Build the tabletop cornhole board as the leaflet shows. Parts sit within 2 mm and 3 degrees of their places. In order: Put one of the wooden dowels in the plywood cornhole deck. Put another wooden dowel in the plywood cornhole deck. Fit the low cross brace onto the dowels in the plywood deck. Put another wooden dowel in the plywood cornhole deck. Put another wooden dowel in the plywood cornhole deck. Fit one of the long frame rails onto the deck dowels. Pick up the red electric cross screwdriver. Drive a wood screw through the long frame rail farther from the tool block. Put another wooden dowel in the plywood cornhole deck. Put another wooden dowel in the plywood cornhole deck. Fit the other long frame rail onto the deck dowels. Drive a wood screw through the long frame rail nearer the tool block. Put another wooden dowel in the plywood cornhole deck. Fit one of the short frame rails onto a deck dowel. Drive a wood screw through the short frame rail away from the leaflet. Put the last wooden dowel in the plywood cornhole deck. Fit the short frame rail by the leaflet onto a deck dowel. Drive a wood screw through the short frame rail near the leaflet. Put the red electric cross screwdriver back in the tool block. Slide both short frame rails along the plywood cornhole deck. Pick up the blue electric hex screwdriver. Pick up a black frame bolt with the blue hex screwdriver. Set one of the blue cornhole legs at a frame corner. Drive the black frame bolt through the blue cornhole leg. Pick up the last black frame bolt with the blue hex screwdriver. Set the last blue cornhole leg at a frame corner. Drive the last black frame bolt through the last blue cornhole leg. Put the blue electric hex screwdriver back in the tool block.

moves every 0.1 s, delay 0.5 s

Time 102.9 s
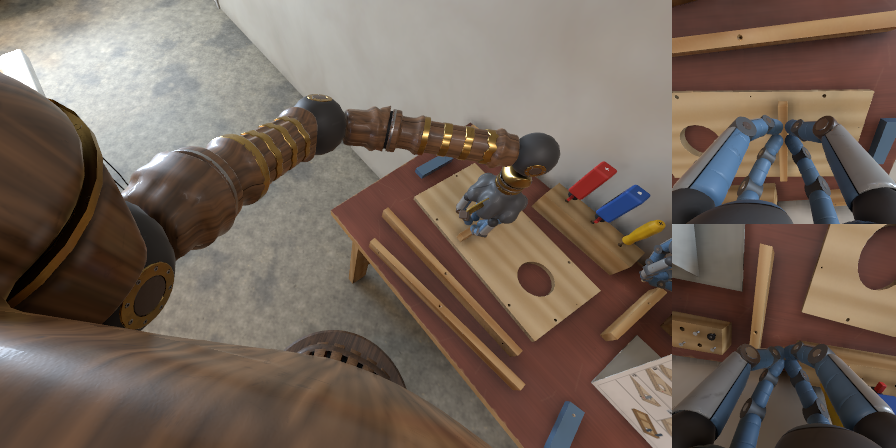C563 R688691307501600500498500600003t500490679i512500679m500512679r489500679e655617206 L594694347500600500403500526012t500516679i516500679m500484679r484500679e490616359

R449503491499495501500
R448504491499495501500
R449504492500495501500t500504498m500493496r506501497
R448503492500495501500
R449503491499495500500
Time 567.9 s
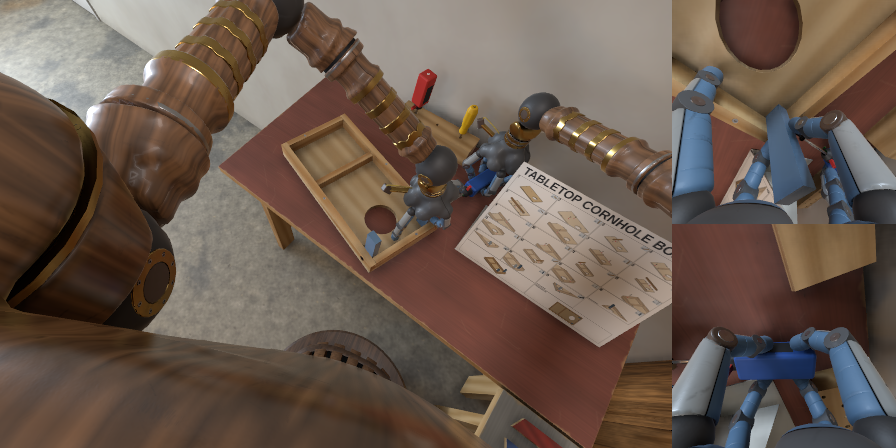C563 R616709391497600502597503476049t500466676i531494675m494535676r462504678e635599294 L566702359521597514446499584027t500522677i615500677m499476677r384500677e474570379

Rt497521489
Rt497521489
R499498499t497521489
R497498498t497521489m522466478
R497499497t497521489
Rt497521489
Rt497521489
R499498500t497521489
Rt497521489
Rt497521489
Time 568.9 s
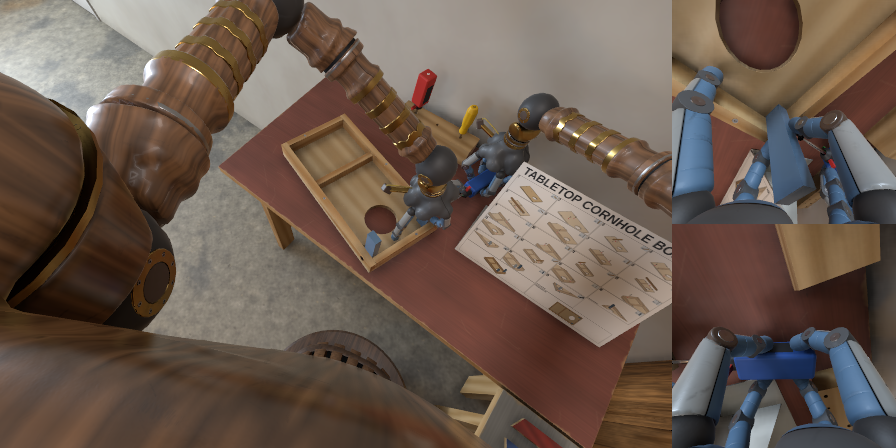C563 R615709390497600502597503475049t500466676i531494675m494535676r462504678e635599293 L566702359521597514446499584027t500522677i615500677m499476677r384500677e474570379

Rt497521489
R499499499t497521489
Rt497521489
R499498499t497521489
R499498499t497521489
Rt497521489
Rt497521489
Rt497521489
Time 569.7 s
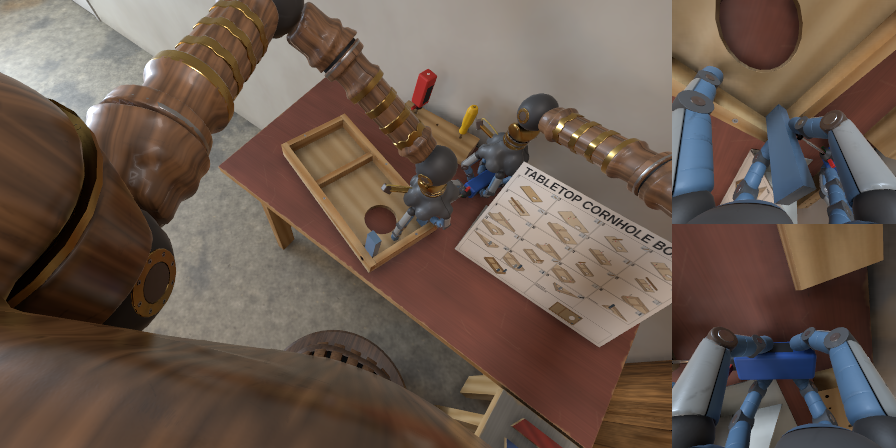C563 R614709390497600502597503476049t500466676i531494675m494535676r462504678e635600293 L566702359521597514446499584027t500522677i615500677m499476677r384500677e474570379

R499499499t497521489
R498499498t497521489
Rt497521489
Rt497521489
Rt497521489
Rt497521489
Rt497521489
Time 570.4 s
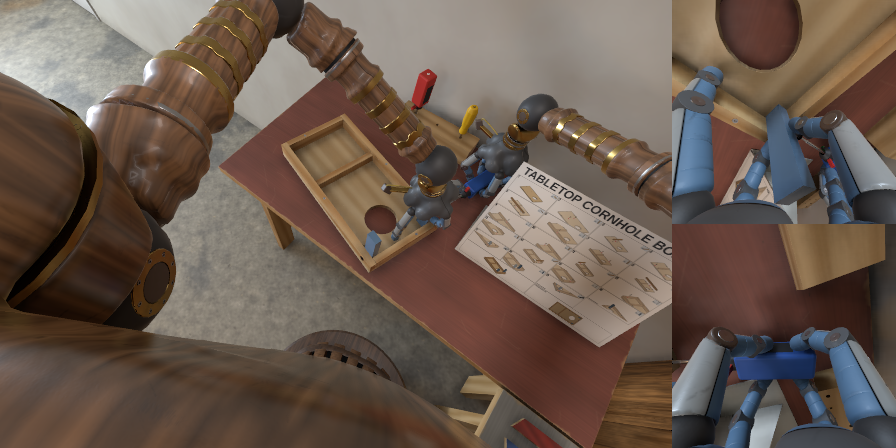C563 R614709390497600502597503476049t500466676i531494675m494535676r462504678e636600293 L566702359521597514446499584027t500522677i615500677m499476677r384500677e474570379

R497499498t497521489
R495500496500500501500t497521489e500499499
R495501495t497521489
R496500496t497521489
R496499497t497521489
R496499497t497521489 L500511500
R496499497t497521489 L501511500
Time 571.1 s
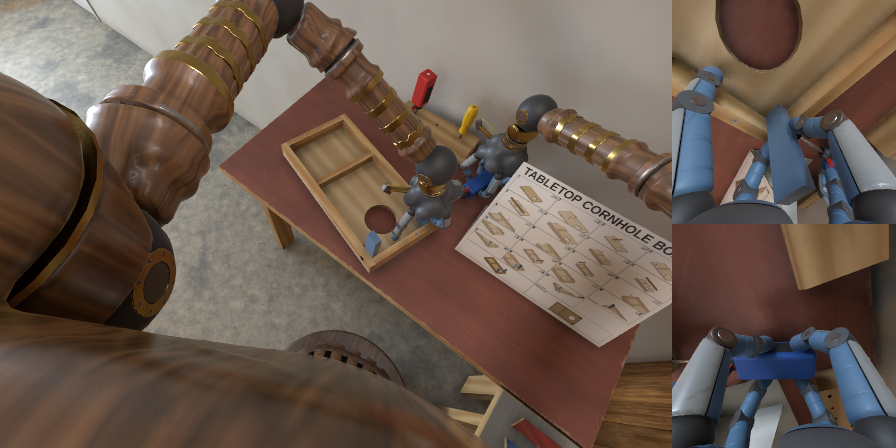C563 R613709389497600502597504476049t500466676i531494675m494535676r462504678e636599292 L566702359521597514446499584027t500522677i615500677m499476677r384500677e474570379

R496499497t497521489 L502511501
R495499497t497521489 L502511502
R494499496500500501500t497521489 L503511502
Rt497521489
Rt497521489
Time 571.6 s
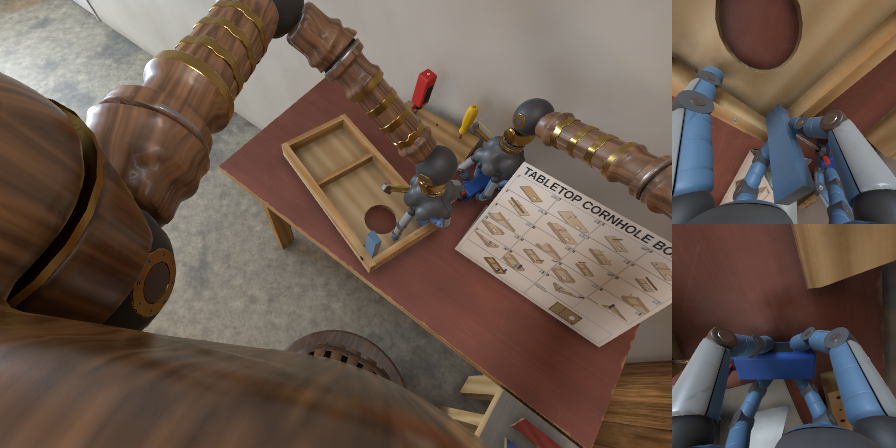C563 R611709388497600502597504475049t500466676i531494675m494535676r462504678e637600292 L566702359521597514446499584027t500522677i615500677m500476677r384500677e475570379

Rt497521489
Rt497521489
R496499498t497521489
Rt497521489
Rt497521489
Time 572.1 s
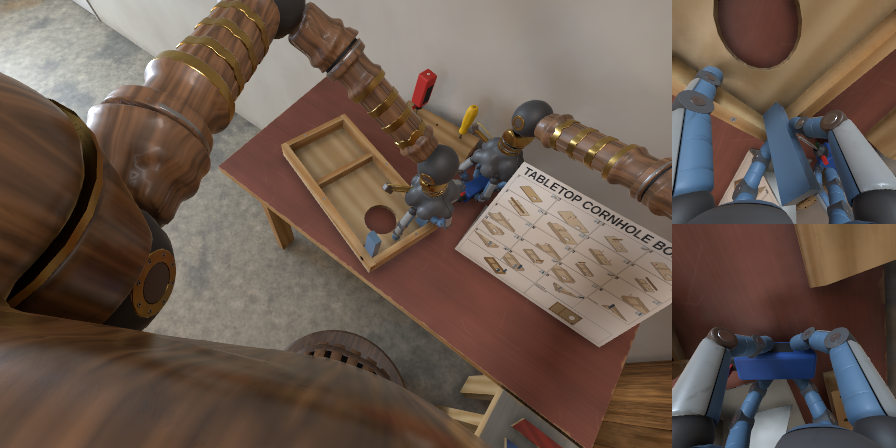C563 R610709387496600503597504475049t500466676i531494675m495535676r462504678e637600291 L567703359520597514446499584027t500523677i615500677m500476676r384500677e475571379

Rt497521489
Rt497521489
Rt497521489
Rt497521489
R496499498t497521489
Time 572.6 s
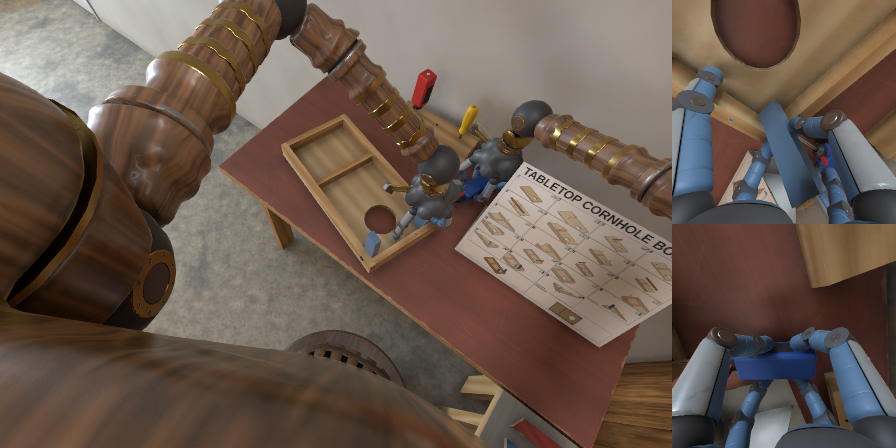C563 R610709386496600503597504475049t500466676i531494675m495535676r462505678e637600290 L567703359520597514446499584027t500523677i615500677m501476677r384500677e475571378

Rt497521489
Rt497521489
Rt497521489
Rt497521489
Rt497521489
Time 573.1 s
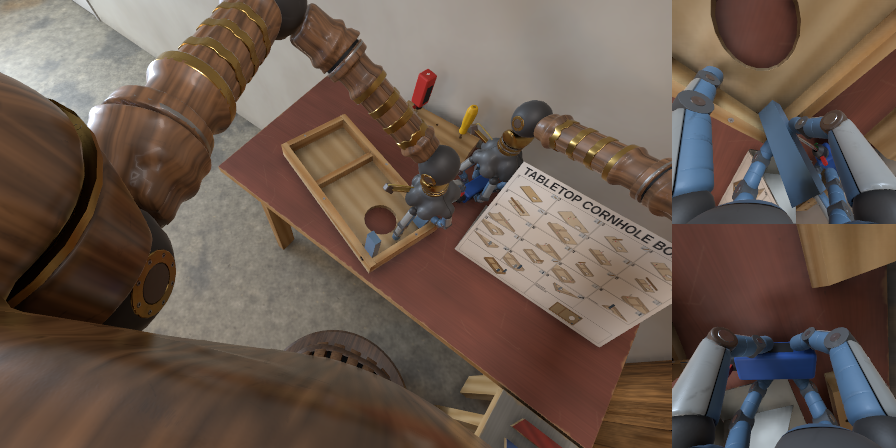C563 R610709386496600503597504475049t500466676i531494675m495535676r462505678e637600290 L567703359520597514446499584027t500523677i615500677m501476677r384500677e476571378

Rt497521489
Rt497521489
Rt497521489
Rt497521489
Rt497521489
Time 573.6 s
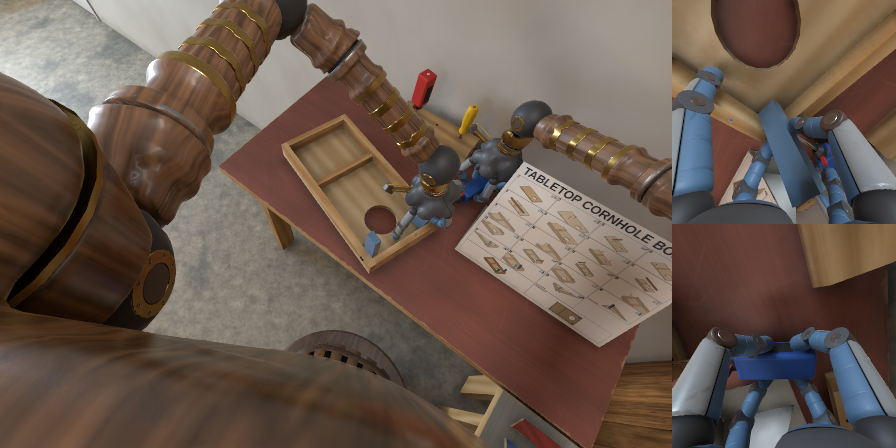C563 R609709386496600503597504475049t500466676i531494675m495535676r462505678e637600290 L567703359520597514446499584027t500523677i615500677m501476677r384500677e476571378

Rt497521489
R496499498t497521489
R495499497t497521489
R494499497t497521489
R494499497t497521489
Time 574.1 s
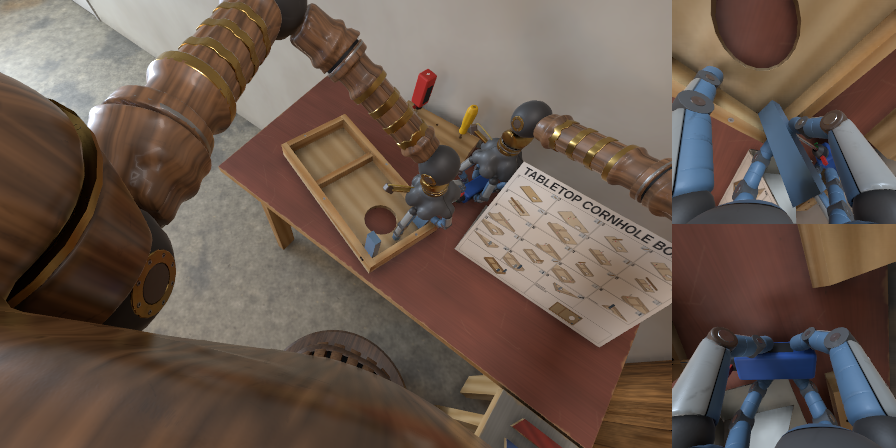C563 R609709386496600503597504475049t500466676i531494675m495535676r462505678e637600290 L567703359520597514446499584027t500523677i615500677m501476677r384500677e476571378

Rt497521489
R495499498t497521489
Rt497521489
Rt497521489
R496500498t497521489
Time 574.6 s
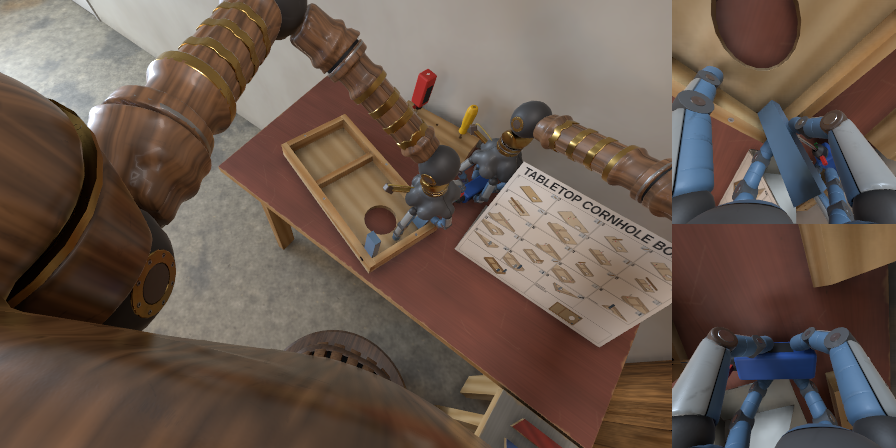C563 R609709386496600503597504475049t500466676i531494675m495535676r462505678e638600290 L566703359520597514446499584027t500523677i615500677m501476677r384500677e476571378

R496499498t497521489
R496499498t497521489
Rt497521489
R496499498t497521489
R495499498t497521489
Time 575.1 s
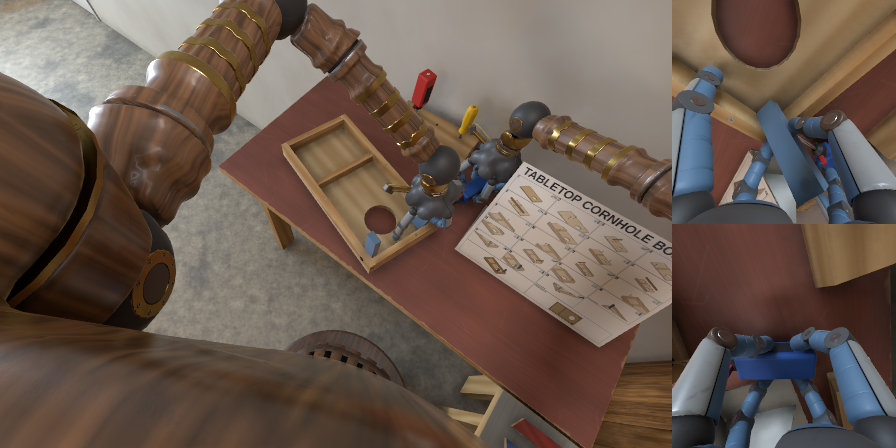C563 R608709386496600503597504475049t500466676i531494675m495535676r462505678e638600290 L567703359520597514446499584027t500523677i615500677m501476677r384500677e476571378

Rt497521489
Rt497521489
Rt497521489
R496499498t497521489
Rt497521489
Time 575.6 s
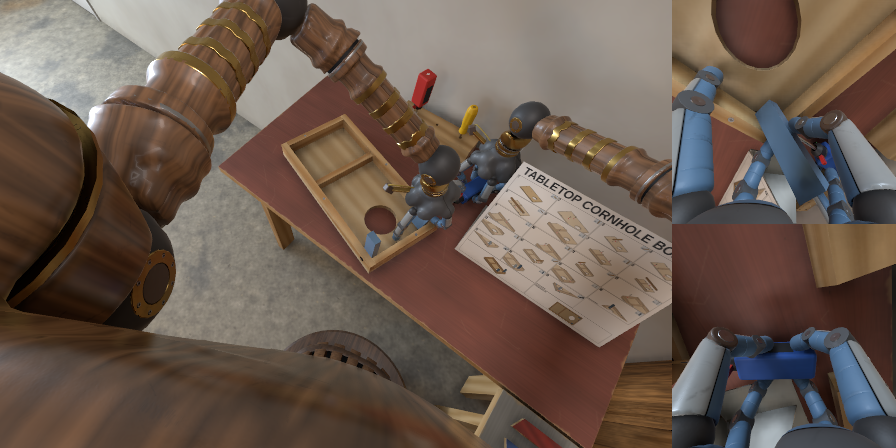C563 R608709385496600503597504475049t500466676i531494675m495535676r462505678e638600290 L567703359520597514446499584027t500523677i615500677m501476677r384500677e476571378

R495499498t497521489
Rt497521489
Rt497521489
Rt497521489m521466478
Rt497521489
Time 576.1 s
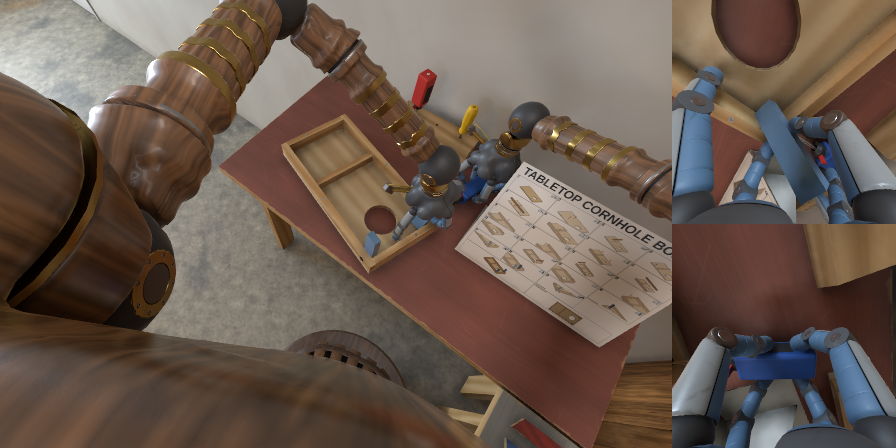C563 R608709385496600503597504475049t500466676i531494675m495535676r462505678e638600290 L566703359519597514445499584027t500523677i615500677m501476677r384500677e476571378

Rt497521489
Rt497521489
R495499497t497521489
R494499497t497521489
Rt497521489r534476479
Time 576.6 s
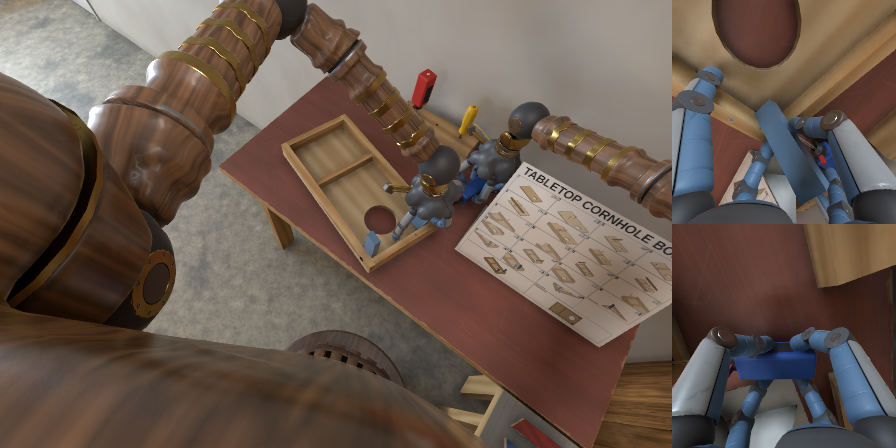C563 R608709385496600503597504475049t500466676i531494675m495535676r462505678e638600290 L566703359519597514445499584027t500523677i615500677m501476677r384500677e476571378

Rt497521489
Rt497521489
Rt497521489
Rt497521489
Rt497521489
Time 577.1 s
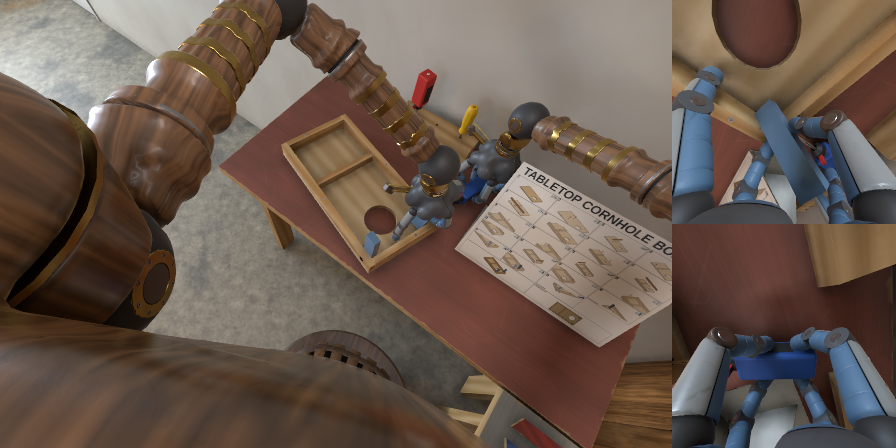C563 R608709385497600503597504475049t500466676i531494675m495535676r462505678e638600290 L566703359519597514445499584027t500523677i615500677m501476677r384500677e476571378

Rt497521489
Rt497521489
Rt497521489
Rt497521489
R494500497t497521489
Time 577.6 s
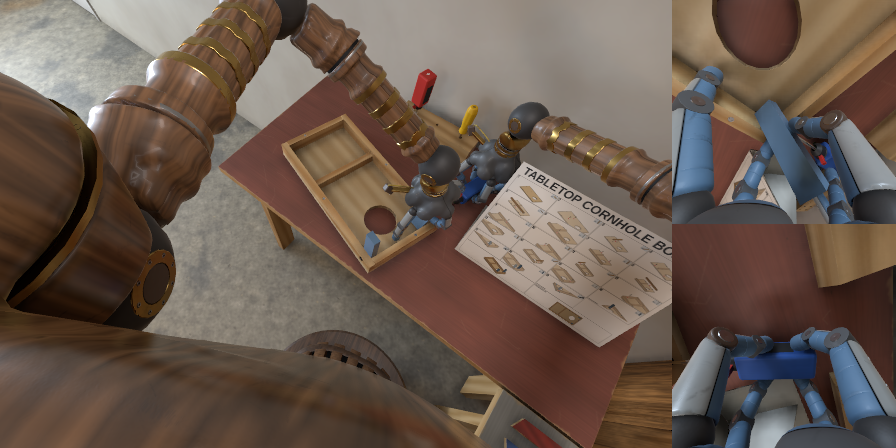C563 R607709385497600503597504475049t500466676i531494675m495535676r462505678e638600290 L566703359519597514445499584027t500523677i615500677m501476677r384500677e476571378

Rt497521489i473525483m520466478
Rt497521489
Rt497521489
Rt497521489
Rt497521489
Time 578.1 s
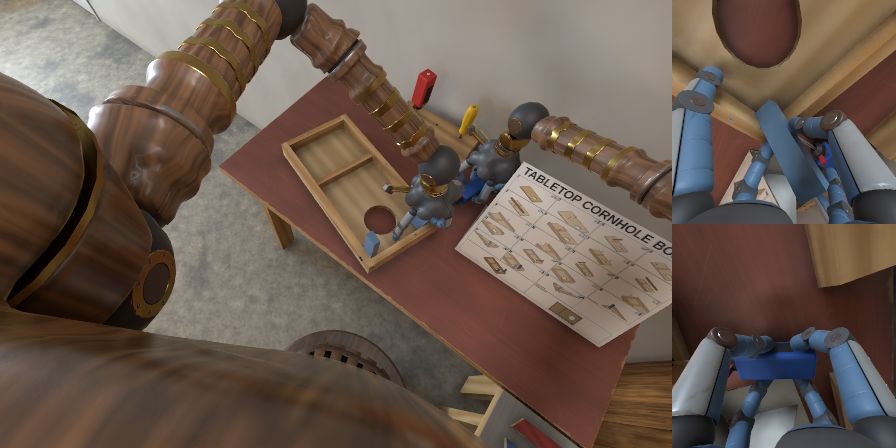C563 R607709385497600503597504475050t500466676i531494675m495535676r462505678e638600290 L566703359519597514445499584027t500523677i615500677m501476677r384500677e476571378

Rt497521489
Rt497521489
Rt497521489
Rt497521489
Rt497521489
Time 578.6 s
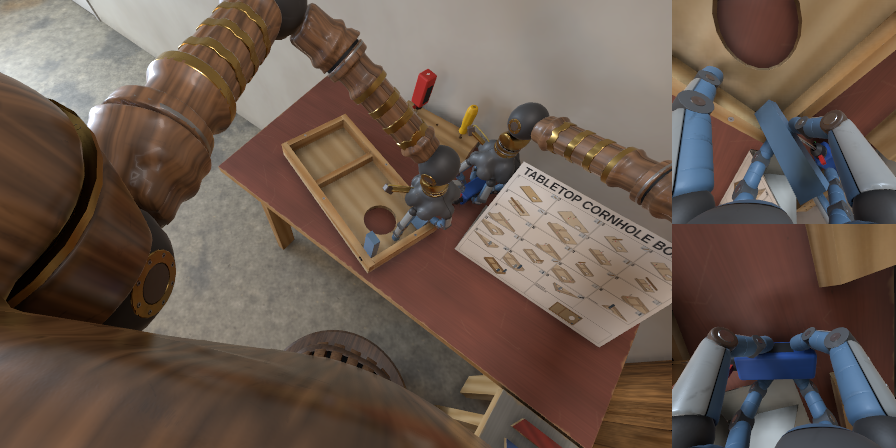C563 R607709385497600503597504475050t500466676i531495675m495535676r462505678e638600290 L566703359519597514445499584027t500523677i615500677m501476677r384500677e476571379

R494499497t497521489
Rt497521489
Rt497521489
Rt497521489
Rt497521489
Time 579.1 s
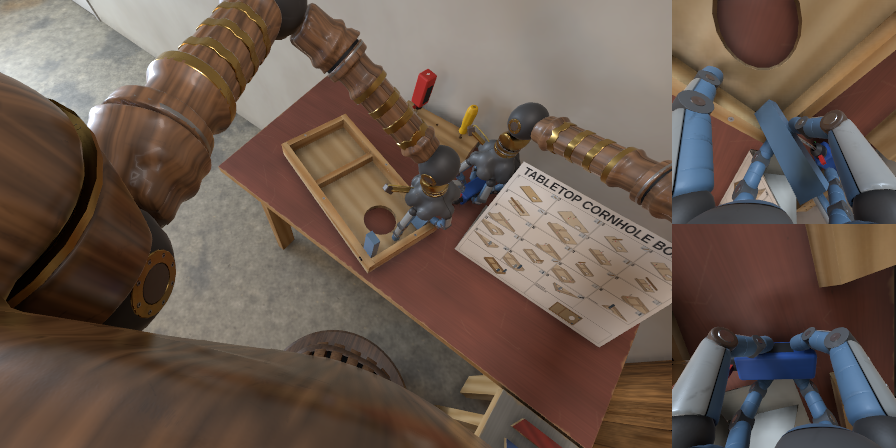C563 R607709385497600503597504475050t500466676i531495675m495535676r462505678e638600290 L566703359519597514445499584027t500523677i615500677m501476677r384500677e476571379

Rt497521489
Rt497521489
Rt497521489
Rt497521489
Rt497521489
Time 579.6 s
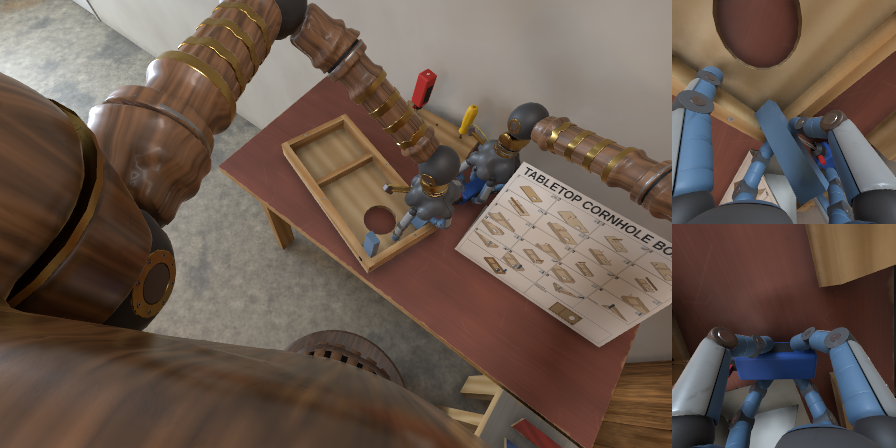C563 R607709385497600503597504475050t500466676i531495675m495535676r462505678e638600290 L566703359519597514445499584027t500523677i615500677m501476677r384500677e476571378

Rt497521489
Rt497521489
Rt497521489
R493499497t497521489
Rt497521489
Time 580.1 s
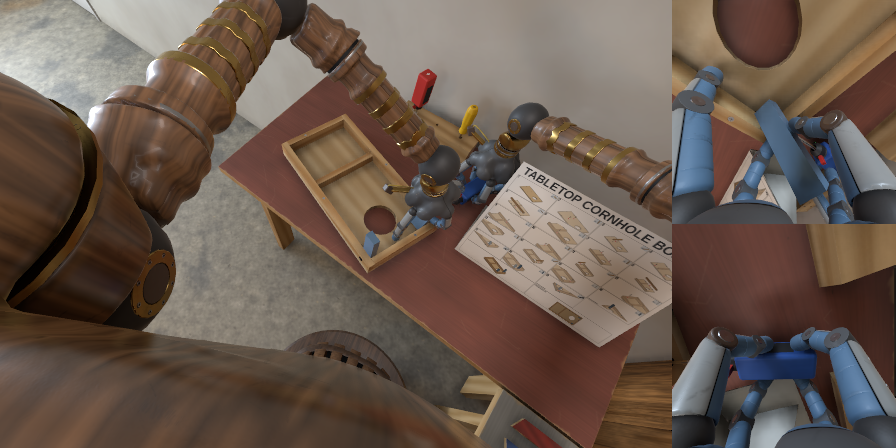C563 R607709385497600503597504475050t500466676i531495675m495535676r462505678e638600290 L566703359519597514445499584027t500523677i615500677m501476677r384500677e476571379

Rt497521489
Rt497521489
Rt497521489
Rt497521489
Rt497521489
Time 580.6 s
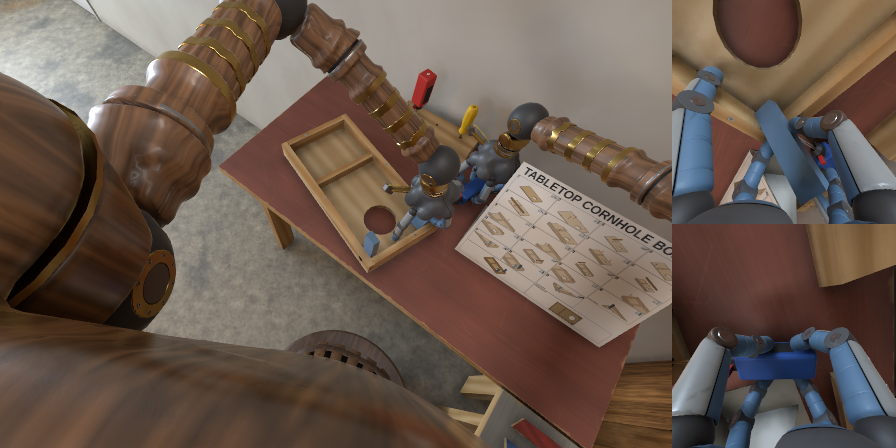C563 R607709385497600504597504475050t500466676i531495675m495535676r462505678e638600290 L566703359519597514445499584027t500523677i615500677m501476677r384500677e476571379

Rt497521489
R494500498t497521489
Rt497521489
Rt497521489
Rt497521489m519465478
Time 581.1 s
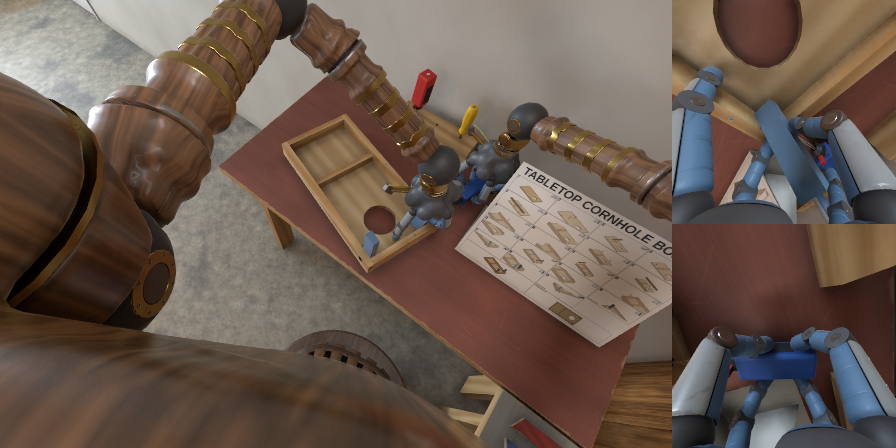C563 R607709385497600503597504475050t500466676i531495675m495535676r462505678e638600290 L566703359519597514445499584027t500523677i615500677m501476677r384500677e476571379

Rt497521489
Rt497521489
Rt497521489
Rt497521489
Rt497521489
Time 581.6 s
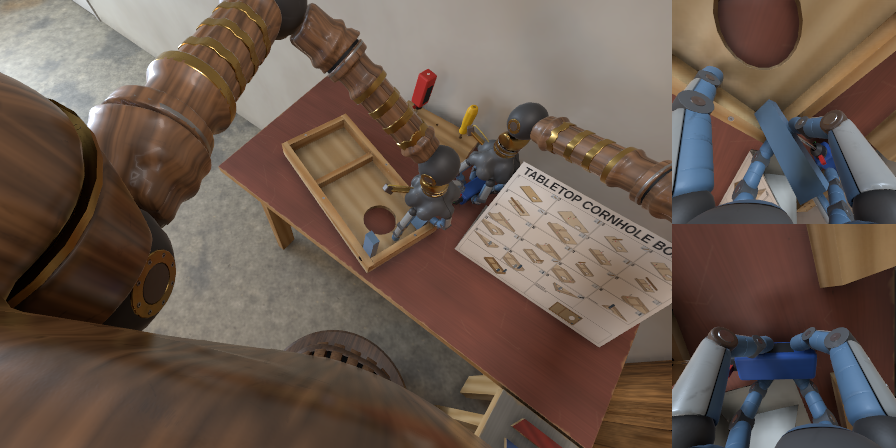C563 R607709385497600503597504475050t500466676i531495675m495535676r462505677e638600290 L566703359519597514445499584027t500523677i615500677m501476677r384500677e476571379

Rt497521489
Rt497521489
Rt497521489
Rt497521489
Rt497521489
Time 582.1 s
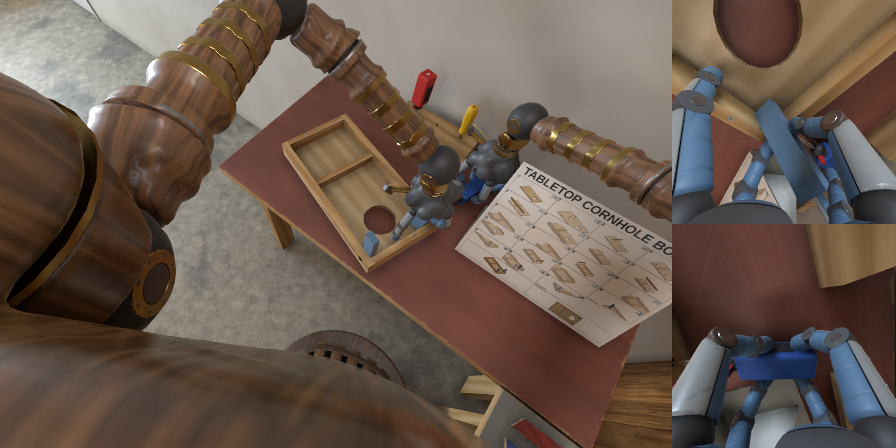C563 R607709385497600503597504475049t500466676i531495675m495535676r462505677e638600290 L566703359519597514445499584027t500523677i615500677m501476677r384500677e476571379

Rt497521489
Rt497521489
Rt497521489
Rt497521489
Rt497521489
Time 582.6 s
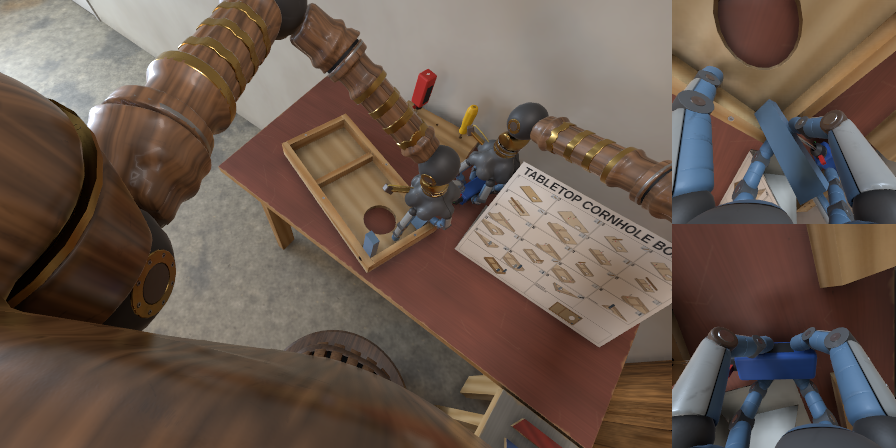C563 R607709385497600503597504475049t500466676i531495675m495535676r462505677e638600290 L566703359519597514445499584027t500523677i615500677m501476677r384500677e476571379

Rt497521489
Rt497521489
Rt497521489
Rt497521489
Rt497521489
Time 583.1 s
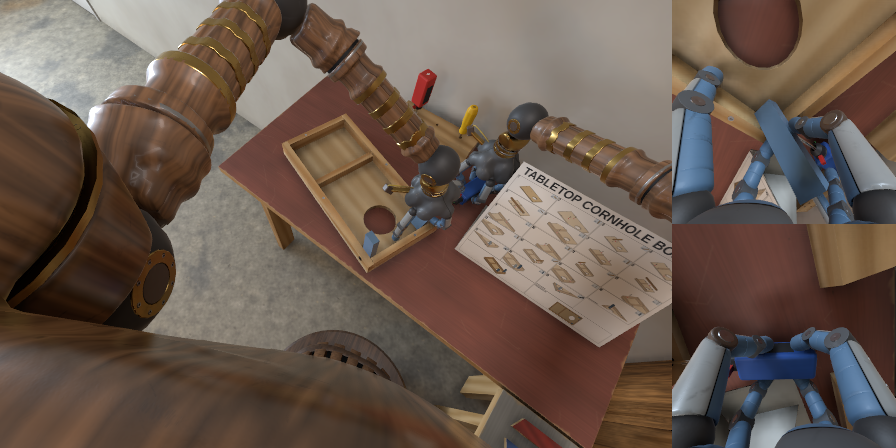C563 R607709385497600503597504475049t500466676i531495675m495535676r462505677e638600290 L566703359519597514445499584027t500523677i615500677m501476677r384500677e476571379

Rt497521489
Rt497521489
Rt497521489
Rt497521489
Rt497521489
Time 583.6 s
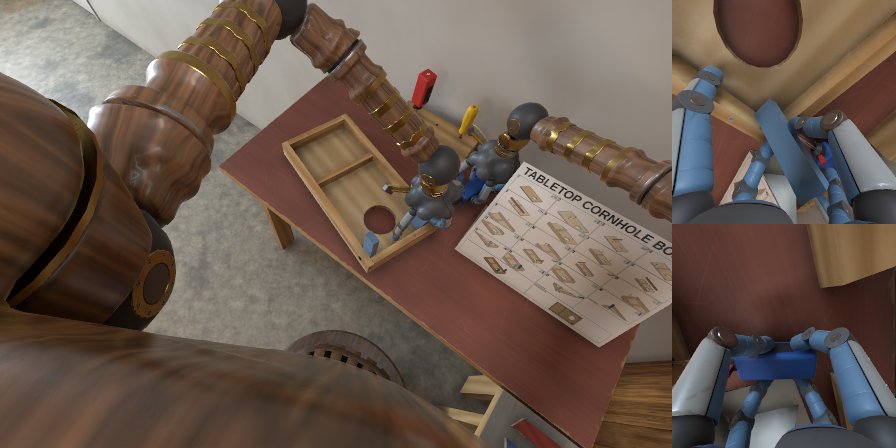C563 R607709385497600503597504475049t500466676i531495675m495535676r462505677e638600290 L566703359519597514445499584027t500523677i615500677m501476677r384500677e476571379

Rt497521489
Rt497521489
Rt497521489
Rt497521489
Rt497521489
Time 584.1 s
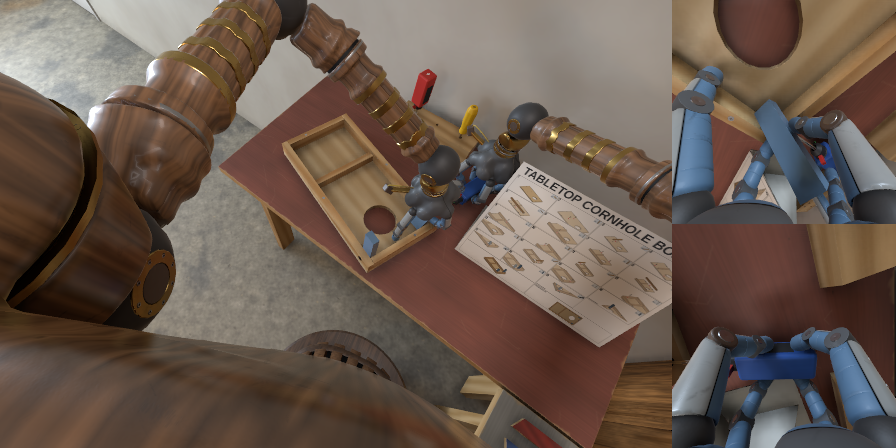C563 R607709385497600503597504475050t500466676i531495675m495535676r462505677e638600290 L566703359519597514445499584027t500523677i615500677m502476677r384500677e476571379

Rt497521489
Rt497521489
Rt497521489
Rt497521489
Rt497521489
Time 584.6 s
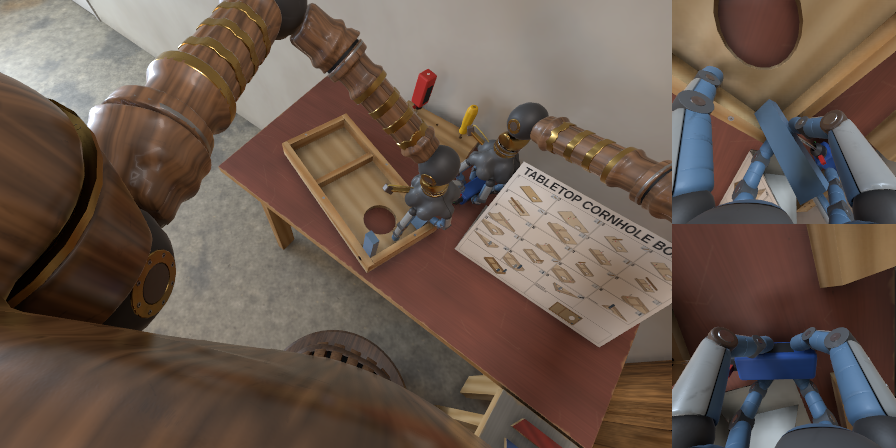C563 R607709385497600503597504475050t500466676i531495675m495535676r462505677e638600290 L566703359519597514445499584027t500523677i615500677m502476677r384500677e476571379

Rt497521489
Rt497521489
Rt497521489
Rt497521489
Rt497521489
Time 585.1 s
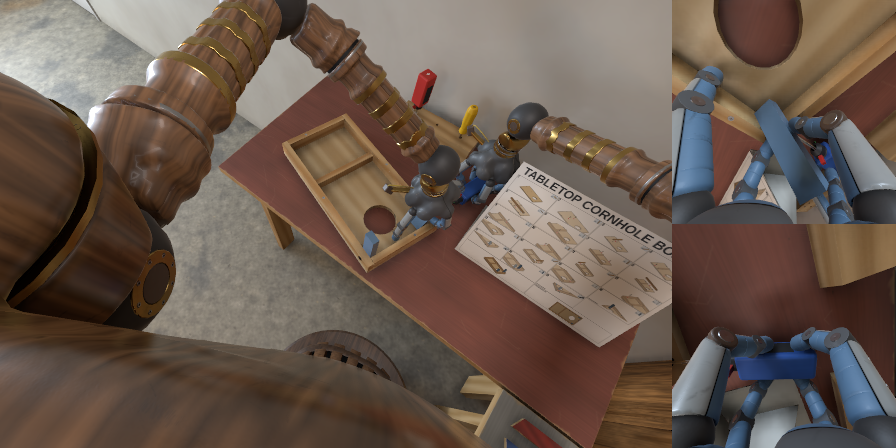C563 R607709385497600503597504475050t500466676i531495675m495535676r462505677e638600290 L566703359519597514445499584027t500523677i615500677m502476677r384500677e476571379

Rt497521489m518465478
Rt497521489
Rt497521489
Rt497521489
Rt497521489
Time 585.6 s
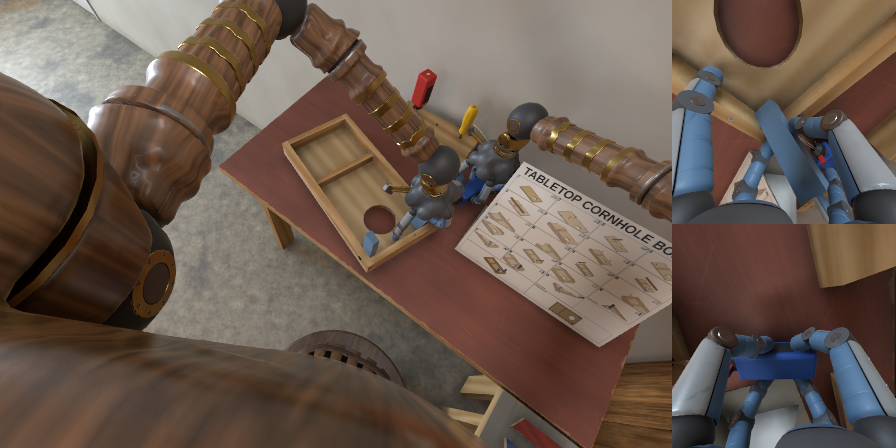C563 R607709385497600503597504475050t500466676i531495675m495535676r462505677e638600290 L566703359519597514445499584027t500523677i615500677m502476677r384500677e476571379

R495499498t497521489 L501507501
R497499498t497521489 L500506501
R498499499t497521489e497499504 L500504500
R499499499t497521489e497498504 L499502500
R499498499t497521489 L498502500
